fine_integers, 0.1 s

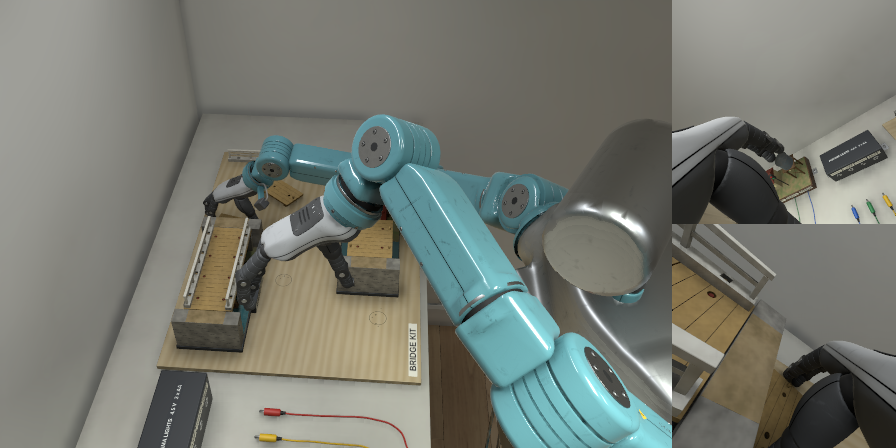R 540 -639 874, 0 0 -100, 87 -49 0, 96, tips 15 -10 124, 21 104 125, 4 105 125. L 469 -63 1292, 0 0 -100, -100 0 0, 96, tips 15 12 123, 21 -106 124, 4 -106 125. Base. Camera 526 483 1909, -13 -71 -69, -98 19 0
53979,-63850,87416,27061,15932,-55,9600,1516,-995,12357,2083,10382,12481,443,10451,12504,46857,-6253,129163,22216,-22202,-4,9600,1518,1197,12310,2120,-10566,12424,408,-10620,12530,0,0,0

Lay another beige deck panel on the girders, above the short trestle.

53979,-63844,87411,27065,15938,-58,8535,1515,-215,12451,2083,9704,12574,443,9855,12505,46850,-6247,129185,22216,-22202,-4,9600,1518,1197,12310,2120,-10566,12424,408,-10620,12530,-10,-2,1
